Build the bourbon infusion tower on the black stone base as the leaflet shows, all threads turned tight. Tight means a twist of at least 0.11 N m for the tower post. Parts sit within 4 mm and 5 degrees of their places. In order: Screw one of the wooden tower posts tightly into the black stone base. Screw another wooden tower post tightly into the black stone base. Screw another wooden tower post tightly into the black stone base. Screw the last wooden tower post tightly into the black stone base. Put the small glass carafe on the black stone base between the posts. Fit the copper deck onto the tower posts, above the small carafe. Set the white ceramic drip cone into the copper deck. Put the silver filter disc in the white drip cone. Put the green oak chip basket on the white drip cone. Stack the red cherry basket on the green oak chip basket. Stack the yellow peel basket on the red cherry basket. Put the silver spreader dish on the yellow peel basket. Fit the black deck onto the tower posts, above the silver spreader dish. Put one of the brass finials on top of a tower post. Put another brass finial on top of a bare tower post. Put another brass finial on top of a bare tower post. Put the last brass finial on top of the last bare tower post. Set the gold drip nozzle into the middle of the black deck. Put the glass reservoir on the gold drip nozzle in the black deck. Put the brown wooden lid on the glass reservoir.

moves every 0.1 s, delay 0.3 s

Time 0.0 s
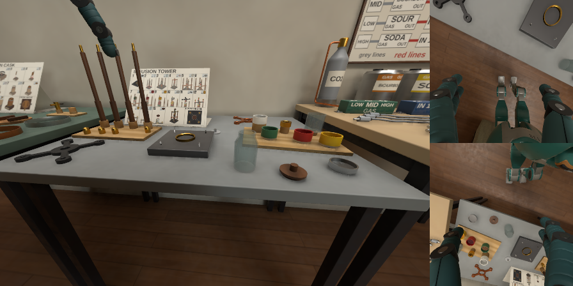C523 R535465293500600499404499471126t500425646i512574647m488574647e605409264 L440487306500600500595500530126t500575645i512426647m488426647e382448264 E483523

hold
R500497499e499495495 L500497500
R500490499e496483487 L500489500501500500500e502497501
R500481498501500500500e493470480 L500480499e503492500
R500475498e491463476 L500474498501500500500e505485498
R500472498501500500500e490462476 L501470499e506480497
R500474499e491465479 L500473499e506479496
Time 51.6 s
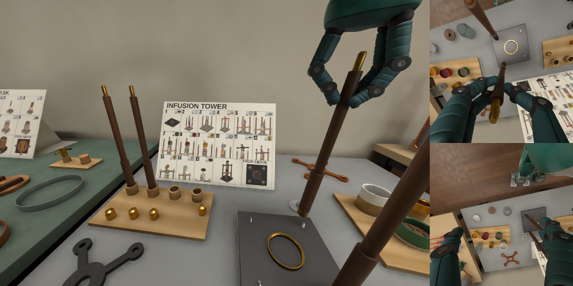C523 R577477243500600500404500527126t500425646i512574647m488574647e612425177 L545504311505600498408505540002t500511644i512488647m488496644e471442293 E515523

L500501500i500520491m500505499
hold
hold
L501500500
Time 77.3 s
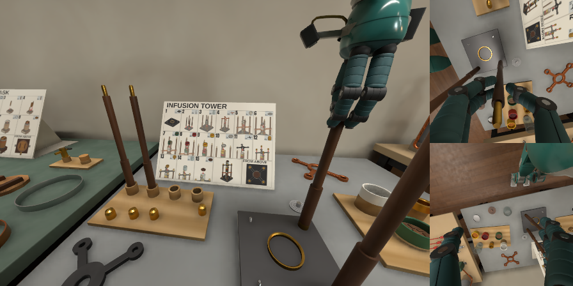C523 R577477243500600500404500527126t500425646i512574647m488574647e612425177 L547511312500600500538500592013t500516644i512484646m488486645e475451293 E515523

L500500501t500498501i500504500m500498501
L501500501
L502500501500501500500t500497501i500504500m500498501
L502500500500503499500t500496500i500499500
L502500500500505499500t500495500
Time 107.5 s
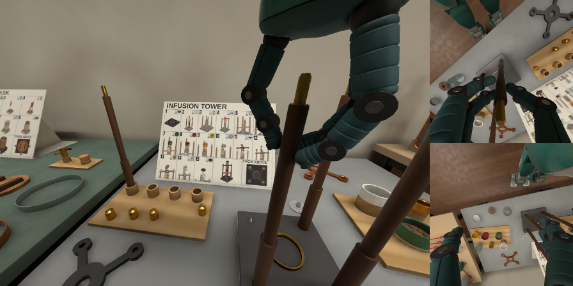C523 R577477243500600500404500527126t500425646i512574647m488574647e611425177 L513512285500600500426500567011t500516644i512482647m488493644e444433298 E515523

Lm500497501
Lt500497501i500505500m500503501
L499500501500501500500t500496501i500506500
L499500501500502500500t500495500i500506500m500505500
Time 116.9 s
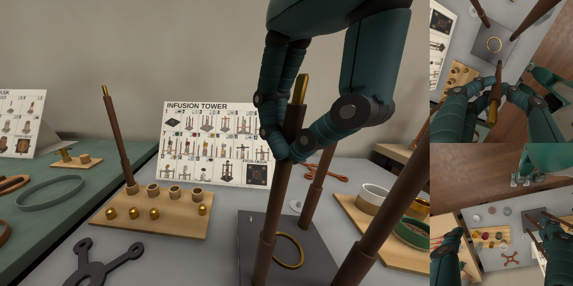C523 R577477243500600500404500527126t500425646i512574647m488574647e612425177 L513512282500600500524500403000t500505645i512483646m488497644e443453305 E515523

L502499502500522500500
L503499502500522500500
L503499502500521499500
L503499502501521499500
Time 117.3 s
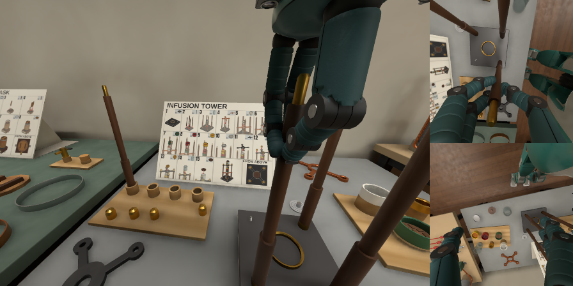C523 R577477243500600500404500527126t500425646i512574647m488574647e612425177 L512512283500600500488500401000t500505645i512483646m488497645e442454305 E515523

L502499502501522500500e500498499
L503499502500522500500
L503499502500522499500
L502500502500522499500i500520491m500508496
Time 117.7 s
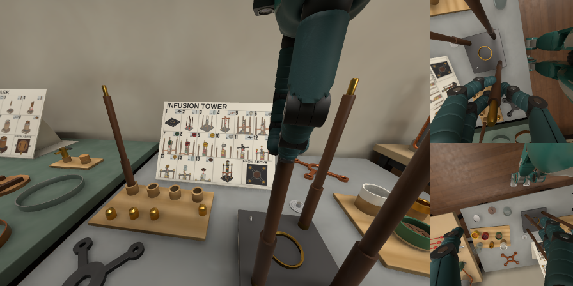C523 R577477243500600500404500527126t500425646i512574647m488574647e612425177 L512512283500600500457500410000t500505645i512483646m488498644e442456305 E515523

L502500502500521500500
L503499501501515500500
L504499501501510499500m500506497
L504499501500508499500
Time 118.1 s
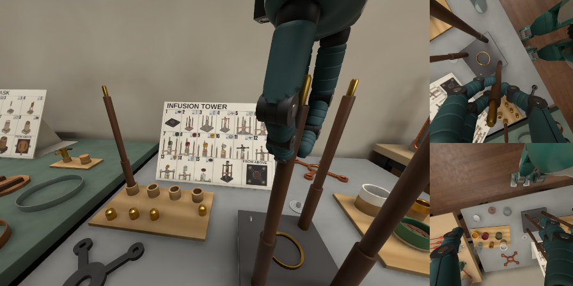C523 R577477243500600500404500527126t500425646i512574647m488574647e612425177 L511512283500600499430500429000t500505645i512483646m488498644e441457305 E515523

L501500500500499500500
hold
hold
L503499500
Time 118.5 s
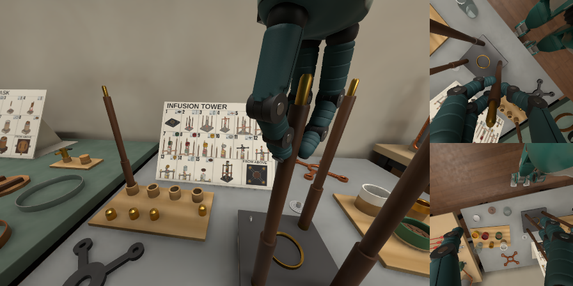C523 R577477243500600500404500527126t500425646i512574647m488574647e612425177 L511512283500600499421500439000t500505645i512483646m488499644e441457305 E515523

Li500521491m500505498
Lt500482490i500516494m500504499
Lt500494497i500506498m500501499
L503498500t500501500i500499500m500499500
Lt500502500i500498500m500498500
Lt500503500i500497500m500496500
Lt500503499i500496499m500494500
Lt500514500i500488500m500482502
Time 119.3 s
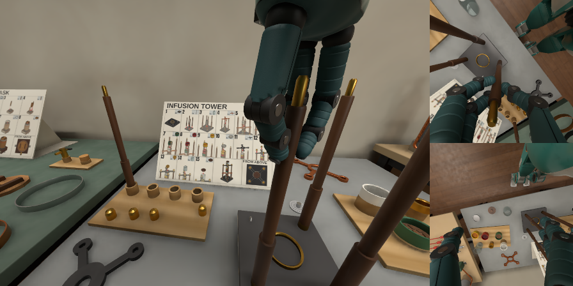C523 R577477243500600500404500527126t500425646i512574647m488574647e612425176 L511513283500600500423500436000t500507645i512482646m488499644e441457305 E515523

Li500490500m500477502
L502491498i500495501m500475503
L502481498i500502501m500480502
L500469499i500505500m500496501
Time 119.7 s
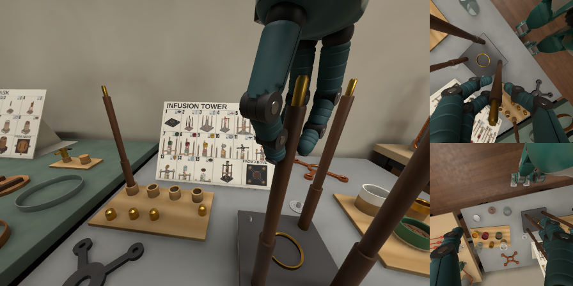C523 R577477243500600500404500527126t500425646i512574647m488574647e612425176 L511512284500600500423500436016t500516645i512474646m488492644e441457305 E515523

L499459500500499500500i500506500m500504500
L494459503500495500500m500507500
L488468508500489500500
L479478515500480500500
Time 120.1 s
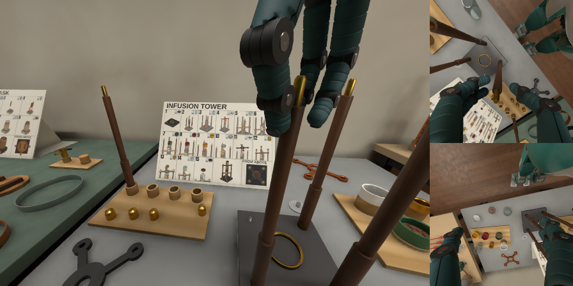C523 R577477243500600500404500527126t500425646i512574647m488574647e611425177 L511502283500600500423500436032t500523645i512474646m488472646e441453305 E515523

L470484521500473501500
L467489523500468500500e464490495
L468492522500467500500e464490494
L470493520500466500500
